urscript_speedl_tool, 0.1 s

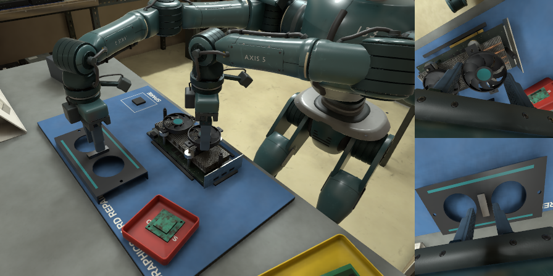R -235 468 552, 1 100 0, 65 -1 -76, 33. L 15 444 569, 0 100 0, 4 0 -100, 76. Base. Camera 544, 3 63 78, 100 -5 0

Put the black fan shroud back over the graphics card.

speedl(in_tool([-0.004, -0.003, 0.062, 0.00, 0.00, 0.00]), a=5) # right
rq_move(179) # right
speedl(in_tool([0.001, -0.001, 0.043, 0.00, 0.00, 0.00]), a=5) # left
rq_move(102) # left
set_base([0.000, 0.000, 0.00])
